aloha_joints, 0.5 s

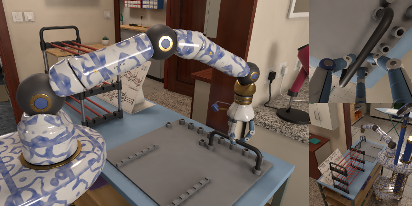R joints 21 63 -6 53 6 64 -27, 631 -256 900, 1 -1 -100, 100 0 1, 24, tips 0 -18 148, 17 11 147, -17 11 147. Torso joints 580. Base. Camera -113 -599 1366, 63 67 -40, 73 -68 2
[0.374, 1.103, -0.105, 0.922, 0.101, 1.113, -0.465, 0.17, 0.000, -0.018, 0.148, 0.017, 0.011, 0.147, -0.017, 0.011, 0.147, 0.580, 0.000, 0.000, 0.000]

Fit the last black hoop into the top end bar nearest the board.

[0.375, 1.103, -0.105, 0.922, 0.101, 1.113, -0.465, 0.13, 0.000, -0.019, 0.147, 0.010, 0.006, 0.146, -0.019, 0.011, 0.147, 0.580, 0.000, 0.000, 0.000]
